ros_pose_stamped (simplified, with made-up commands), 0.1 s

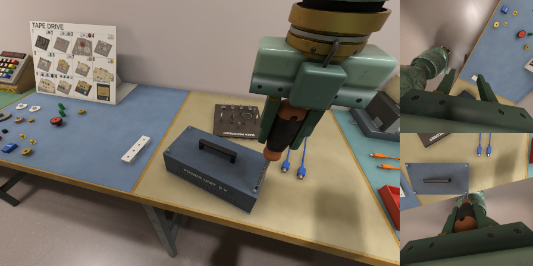R 380 -114 1082, 0 0 -100, -28 -96 0, 33. L 439 361 1123, -1 -1 -100, 100 0 -1, 50. Base. Head 0 43. Camera 205 0 1253, 73 0 -68, 0 -100 0
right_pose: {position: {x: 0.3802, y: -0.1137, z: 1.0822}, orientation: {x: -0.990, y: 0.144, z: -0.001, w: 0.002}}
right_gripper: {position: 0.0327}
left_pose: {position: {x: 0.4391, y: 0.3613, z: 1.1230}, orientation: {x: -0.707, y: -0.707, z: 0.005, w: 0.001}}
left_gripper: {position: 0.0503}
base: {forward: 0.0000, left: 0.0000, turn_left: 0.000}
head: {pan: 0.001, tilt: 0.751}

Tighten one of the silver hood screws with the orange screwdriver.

right_pose: {position: {x: 0.3809, y: -0.1116, z: 1.0817}, orientation: {x: -0.995, y: -0.100, z: 0.000, w: 0.002}}
right_gripper: {position: 0.0000}
left_pose: {position: {x: 0.4393, y: 0.3614, z: 1.1229}, orientation: {x: -0.707, y: -0.707, z: 0.005, w: 0.001}}
